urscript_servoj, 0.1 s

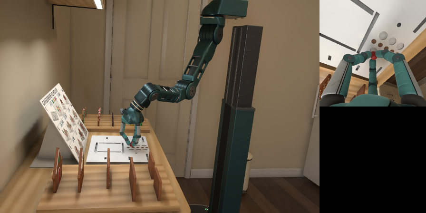R joints -43 28 72 -26 -70 -137, 484 311 58, 0 0 -100, -100 -3 0, 13, tips 0 -12 153, 14 8 152, -13 8 153. Torso joints 788. Base. Camera 535 1540 513, -13 -97 -22, -99 12 7
servoj([-0.7459, 0.4886, 1.2616, -0.4605, -1.2257, -2.3887])
rq_move(233)
set_thumb([0.000, -0.012, 0.153])
set_index([0.014, 0.008, 0.152])
set_middle([-0.013, 0.008, 0.153])
set_torso([0.788])
set_base([0.000, 0.000, 0.0000])

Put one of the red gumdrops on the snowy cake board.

servoj([-0.7450, 0.4868, 1.2654, -0.4603, -1.2264, -2.3878])
rq_move(255)
set_thumb([0.000, -0.009, 0.152])
set_index([0.012, 0.006, 0.151])
set_middle([-0.009, 0.006, 0.151])
